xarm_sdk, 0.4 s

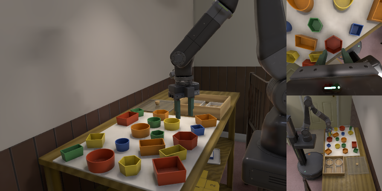R 399 16 957, 0 0 -100, -53 -85 0, 47. Base. Camera 70 786 1243, 54 -81 -24, -84 -54 -6
arm.set_servo_cartesian([399.3, 15.7, 957.0, 180.0, -0.1, -32.1])
arm.set_gripper_position(367)
base.move(0.0, 0.0, 0.0)

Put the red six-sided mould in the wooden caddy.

arm.set_servo_cartesian([394.5, 22.9, 929.7, 180.1, 0.2, -37.2])
base.move(-0.1, -0.2, 0.0)
